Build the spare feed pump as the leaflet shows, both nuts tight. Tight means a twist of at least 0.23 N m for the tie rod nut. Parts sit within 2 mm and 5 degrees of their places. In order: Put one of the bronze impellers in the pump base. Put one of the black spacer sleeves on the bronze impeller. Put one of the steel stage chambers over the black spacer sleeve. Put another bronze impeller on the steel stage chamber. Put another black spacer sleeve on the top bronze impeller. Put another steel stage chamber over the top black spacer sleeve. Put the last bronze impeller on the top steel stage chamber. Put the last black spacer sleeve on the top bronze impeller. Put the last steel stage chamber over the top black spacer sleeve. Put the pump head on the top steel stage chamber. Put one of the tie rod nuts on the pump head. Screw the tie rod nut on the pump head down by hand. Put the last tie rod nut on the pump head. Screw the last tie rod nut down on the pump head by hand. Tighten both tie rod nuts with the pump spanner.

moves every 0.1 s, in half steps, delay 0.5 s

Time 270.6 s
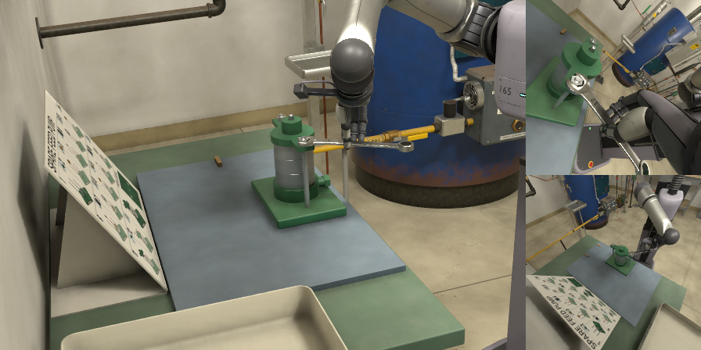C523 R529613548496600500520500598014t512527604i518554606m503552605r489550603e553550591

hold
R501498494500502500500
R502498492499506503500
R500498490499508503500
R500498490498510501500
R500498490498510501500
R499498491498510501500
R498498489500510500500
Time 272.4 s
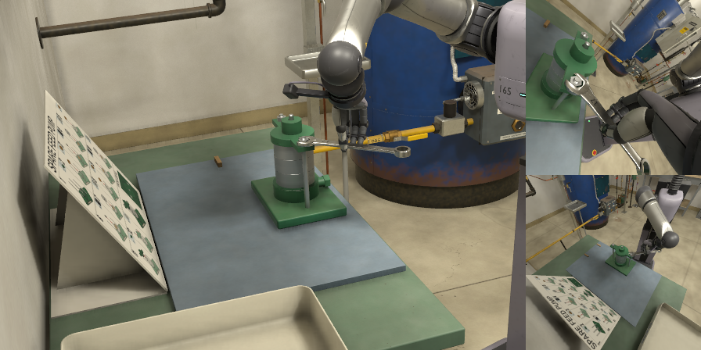C523 R528613545496600501536500593014t513527604i517554605m503552605r489550603e553553587

R495498486500516500500
R497498488500512500500
hold
hold
hold
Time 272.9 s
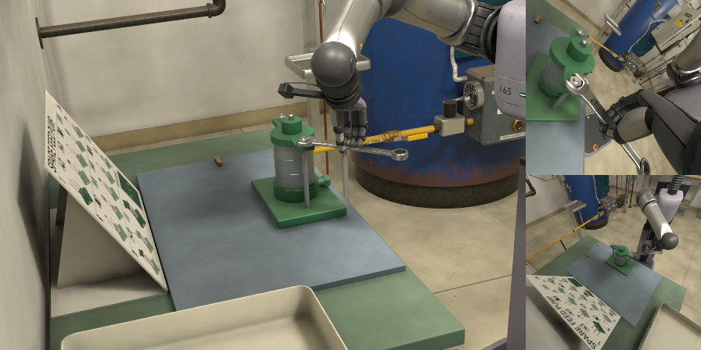C523 R527612544496600501545501589014t513527604i517554605m503552605r489550603e553556585

hold
R502498499499496503500
R506498501499492503500
R508498504498488501500
R507498507500486500500
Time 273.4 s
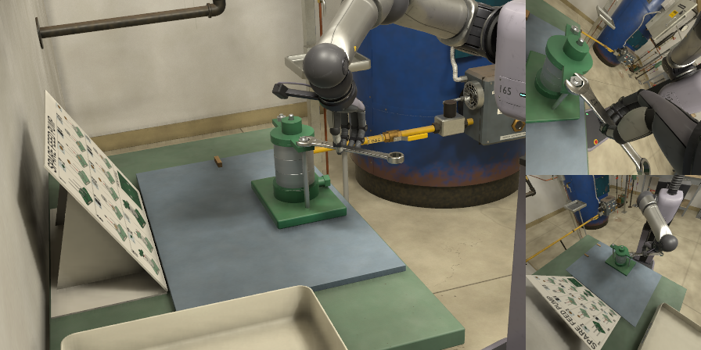C523 R527612543496600502550500587014t513527604i517554605m503552605r489550603e553558584

hold
hold
hold
hold
hold
hold
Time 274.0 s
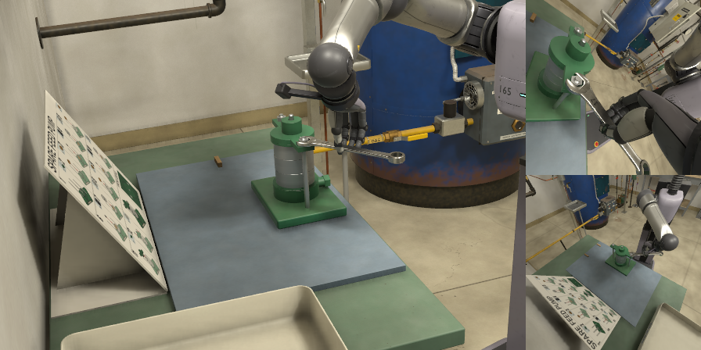C523 R527613543496600501544501590014t513526604i517554605m503551604r489549602e553555585

hold
R504496502
Rt499511497i500495499r501499500
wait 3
R506498498
R511498498
R514498495
